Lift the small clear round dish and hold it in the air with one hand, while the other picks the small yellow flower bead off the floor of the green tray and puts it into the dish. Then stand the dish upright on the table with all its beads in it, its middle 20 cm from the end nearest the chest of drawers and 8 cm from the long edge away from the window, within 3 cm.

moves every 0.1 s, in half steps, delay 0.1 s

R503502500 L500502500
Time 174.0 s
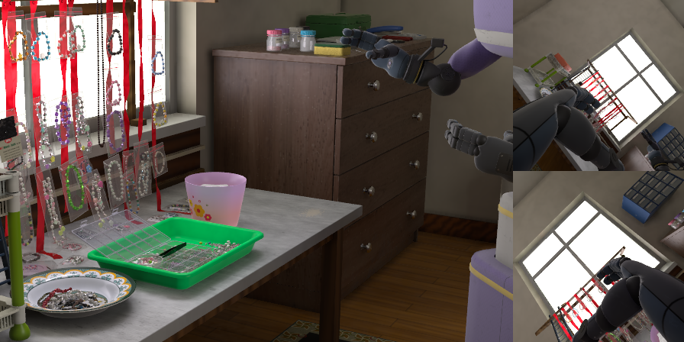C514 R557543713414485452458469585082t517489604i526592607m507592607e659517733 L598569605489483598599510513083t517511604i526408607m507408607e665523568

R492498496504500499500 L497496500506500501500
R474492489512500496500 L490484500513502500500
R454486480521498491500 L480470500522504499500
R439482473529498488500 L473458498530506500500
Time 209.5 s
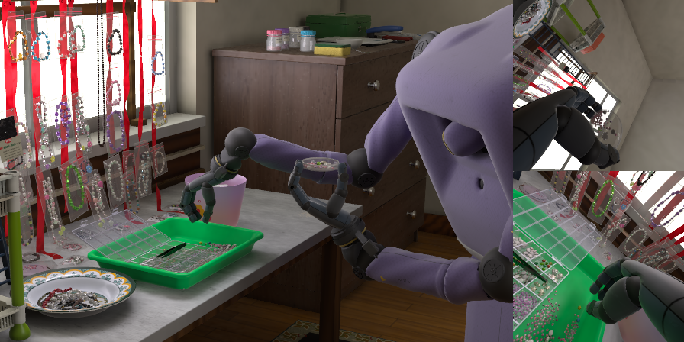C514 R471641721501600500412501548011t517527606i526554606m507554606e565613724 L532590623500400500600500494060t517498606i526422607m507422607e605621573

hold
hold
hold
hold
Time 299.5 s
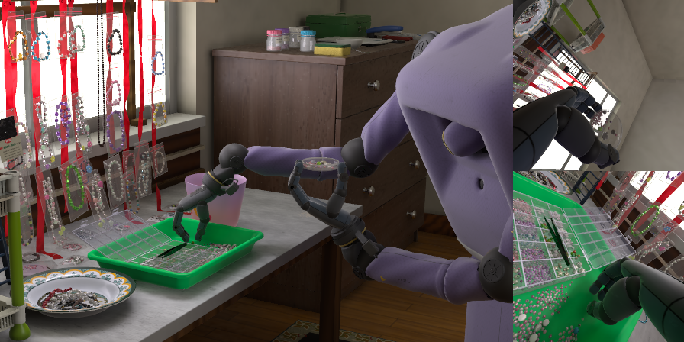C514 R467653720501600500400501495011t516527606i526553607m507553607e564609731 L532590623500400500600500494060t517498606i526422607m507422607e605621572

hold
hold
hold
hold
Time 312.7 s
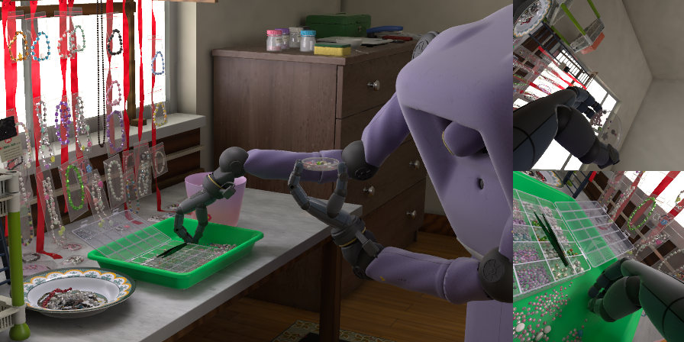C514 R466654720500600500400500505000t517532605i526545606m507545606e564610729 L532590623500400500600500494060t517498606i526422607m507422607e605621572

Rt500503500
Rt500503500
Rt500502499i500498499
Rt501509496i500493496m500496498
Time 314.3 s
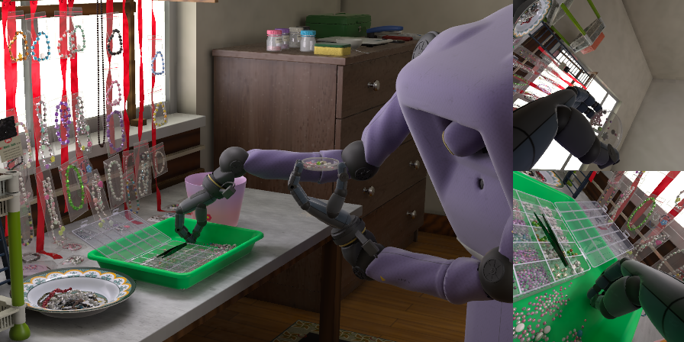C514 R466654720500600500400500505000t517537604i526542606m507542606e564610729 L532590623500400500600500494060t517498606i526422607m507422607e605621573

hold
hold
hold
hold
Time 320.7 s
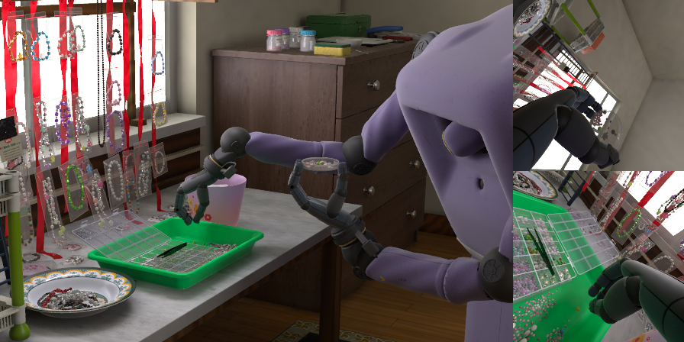C514 R467643723500600501400500505004t515530605i526550607m507550607e564608733 L532590623500400500600500494060t517498606i526422607m507422607e605621572

Rt501498500
Rt501499500m500501500
hold
hold
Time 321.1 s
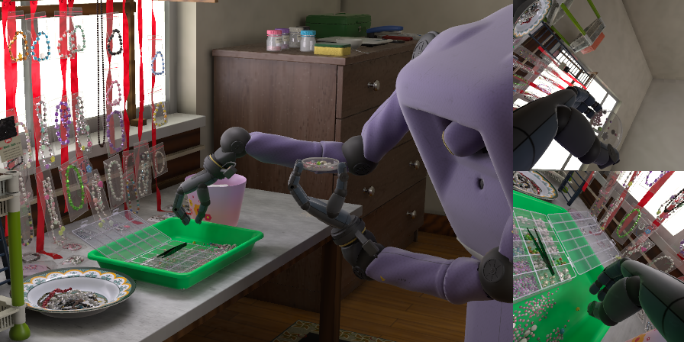C514 R467643723500600501400500505010t516527605i526553607m507553607e564608733 L532590623500400500600500494060t517498606i526422607m507422607e605621572

Rt501500501
hold
hold
R503508498499502498500
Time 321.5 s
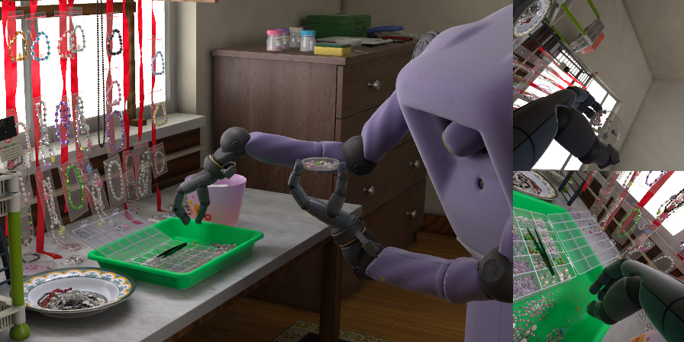C514 R467643723500600501400500505011t516527606i526553607m507553607e564608733 L532590623500400500600500494060t517498606i526422607m507422607e605621572

R504516495499504496500
R504526492501504494500
R504532492500506493500
R504534492
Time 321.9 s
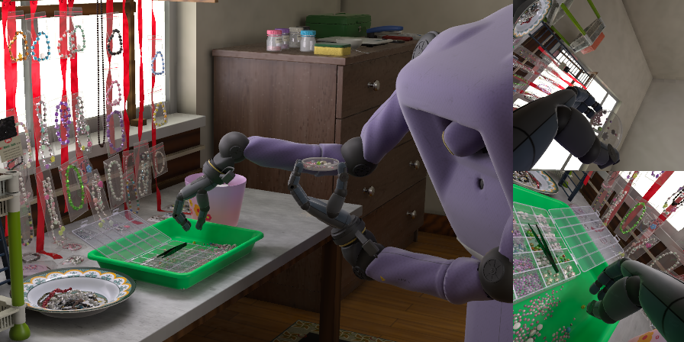C514 R467647721503600500400503507010t517527606i526553607m507553607e563608732 L532590623500400500600500494060t517498606i526422607m507422607e605621572

R504532495499504498500
R503526498
R502520499
hold
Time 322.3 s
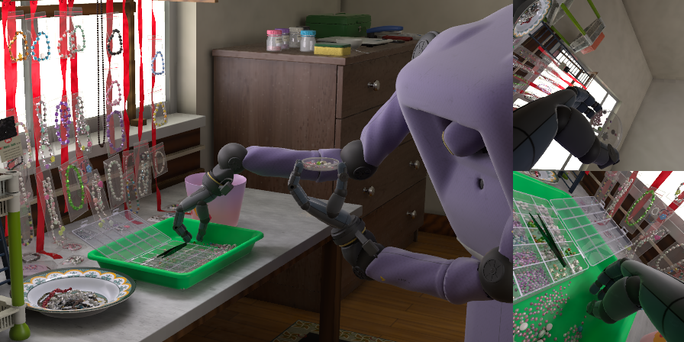C514 R467653721505600499401505510010t517527606i526553607m507553607e563610729 L532590623500400500600500494060t517498606i526422607m507422607e605621572

hold
hold
hold
hold
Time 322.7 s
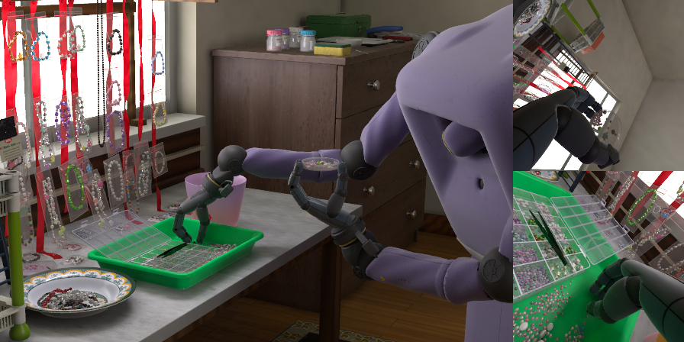C514 R467654721505600499401505510010t517527606i526553607m507553607e563610729 L532590623500400500600500494060t517498606i526422607m507422607e605621572

hold
hold
hold
hold
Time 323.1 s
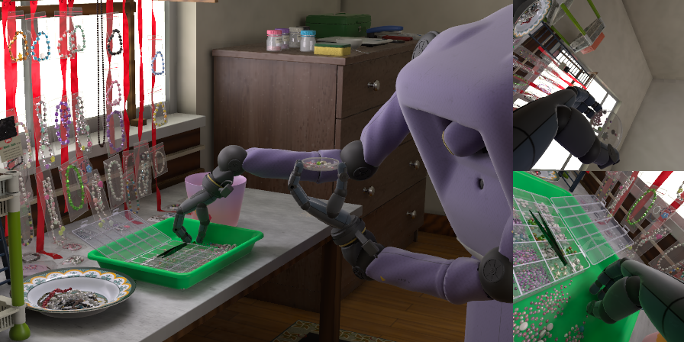C514 R467654721505600499401505510010t517527606i526553607m507553607e563610729 L532590623500400500600500494060t517498606i526422607m507422607e605621572

hold
hold
R502502499
R500504500502500499500
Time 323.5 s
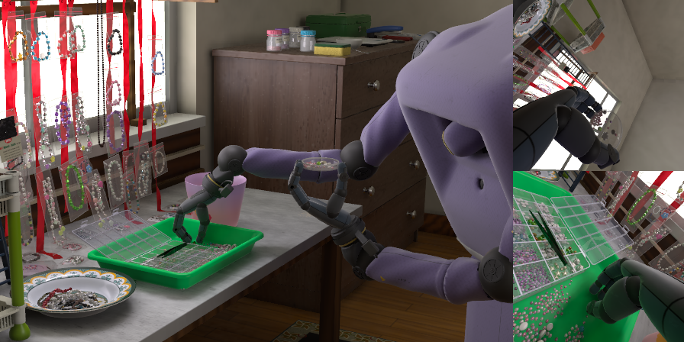C514 R467654721505600499401505510010t517527606i526553607m507553607e563610729 L532590623500400500600500494060t517498606i526422607m507422607e605621572

hold
hold
hold
Rt500507500i500495500m500495500
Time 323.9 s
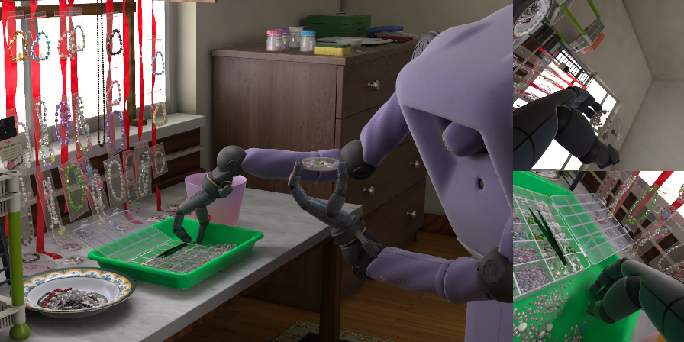C514 R467654721505600500401505510010t517527606i526553607m507553607e563610729 L532590623500400500600500494060t517498606i526422607m507422607e605621572

hold
Ri500494500m500494500
Rt500505500i500494500m500494500
Rt500505498i500497499m500498499
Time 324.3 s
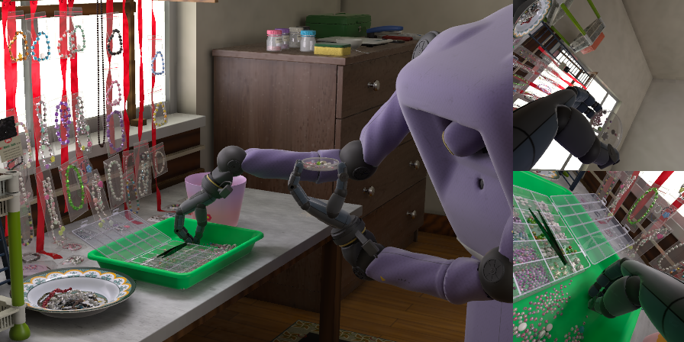C514 R467654721505600500401505510000t517533606i526548607m507548607e563610729 L532590623500400500600500494060t517498606i526422607m507422607e605621573

Rt500506498i500497498
Rm500500499
R503500500t500506499i500497499m500498500
Rt500504499
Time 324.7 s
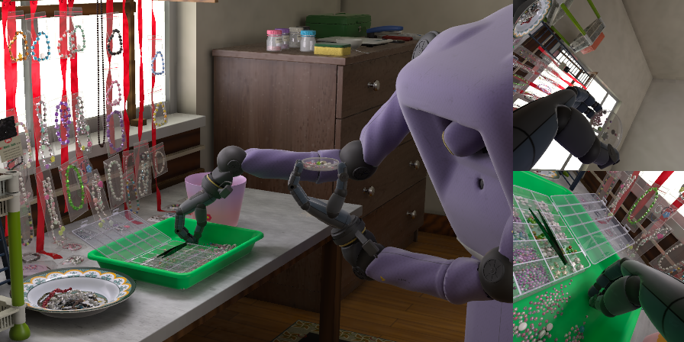C514 R467655721506600500401506510000t517536605i526546606m507546606e563610729 L532590623500400500600500494060t517498606i526422607m507422607e605621573

Rm500499500
hold
Ri500498499
hold
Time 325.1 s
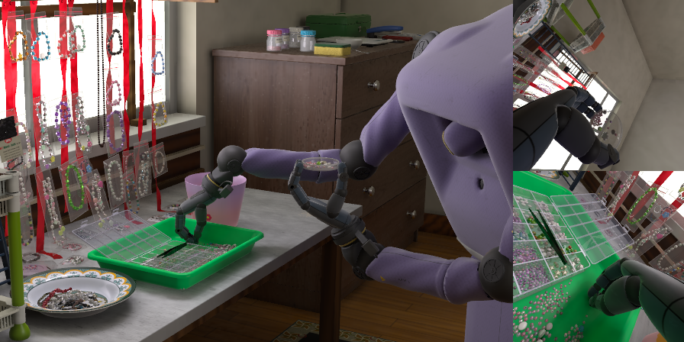C514 R467654721506600500401506510000t517537605i526546606m507546606e563610729 L532590623500400500600500494060t517498606i526422607m507422607e605621573

hold
hold
Ri500497499
Rt500505498m500498499
